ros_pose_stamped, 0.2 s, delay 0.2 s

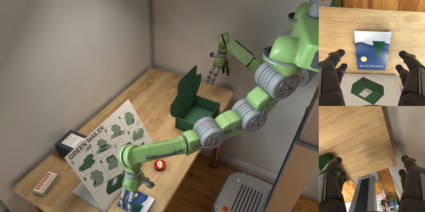R 459 -301 134, 2 0 -100, -31 -95 0, 126, tips 18 -74 146, 18 73 147, -18 73 147, -18 -73 147. L 432 627 65, 0 0 -100, -6 100 0, 120, tips 18 68 147, 18 -68 147, -18 -68 147, -18 67 146. Base. Camera 6 1088 1042, 42 -65 -63, -84 -54 -1
right_pose: {position: {x: 0.4590, y: -0.3006, z: 0.1341}, orientation: {x: 0.988, y: -0.156, z: 0.011, w: 0.000}}
right_gripper: {position: 0.1261}
right_thumb: {thumb_x: 0.0183, thumb_y: -0.0743, thumb_z: 0.1464}
right_index: {index_x: 0.0184, index_y: 0.0734, index_z: 0.1467}
right_middle: {middle_x: -0.0184, middle_y: 0.0735, middle_z: 0.1467}
right_ring: {ring_x: -0.0184, ring_y: -0.0735, ring_z: 0.1467}
left_pose: {position: {x: 0.4315, y: 0.6270, z: 0.0645}, orientation: {x: -0.030, y: 1.000, z: -0.002, w: 0.001}}
left_gripper: {position: 0.1197}
left_thumb: {thumb_x: 0.0183, thumb_y: 0.0677, thumb_z: 0.1465}
left_index: {index_x: 0.0184, index_y: -0.0679, index_z: 0.1468}
left_middle: {middle_x: -0.0184, middle_y: -0.0678, middle_z: 0.1468}
left_ring: {ring_x: -0.0184, ring_y: 0.0674, ring_z: 0.1465}
base: {forward: 0.0000, left: 0.0000, turn_left: 0.000}

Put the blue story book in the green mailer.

right_pose: {position: {x: 0.4590, y: -0.3006, z: 0.1346}, orientation: {x: 0.988, y: -0.156, z: 0.011, w: 0.000}}
right_gripper: {position: 0.1259}
right_thumb: {thumb_x: 0.0183, thumb_y: -0.0747, thumb_z: 0.1463}
right_index: {index_x: 0.0184, index_y: 0.0738, index_z: 0.1466}
right_middle: {middle_x: -0.0184, middle_y: 0.0738, middle_z: 0.1465}
right_ring: {ring_x: -0.0184, ring_y: -0.0738, ring_z: 0.1465}
left_pose: {position: {x: 0.4341, y: 0.6281, z: 0.0157}, orientation: {x: -0.028, y: 1.000, z: 0.000, w: -0.003}}
left_gripper: {position: 0.0997}
left_thumb: {thumb_x: 0.0183, thumb_y: 0.0575, thumb_z: 0.1486}
left_index: {index_x: 0.0184, index_y: -0.0507, index_z: 0.1489}
left_middle: {middle_x: -0.0184, middle_y: -0.0505, middle_z: 0.1489}
left_ring: {ring_x: -0.0184, ring_y: 0.0496, ring_z: 0.1486}
base: {forward: 0.0000, left: 0.0001, turn_left: 0.000}
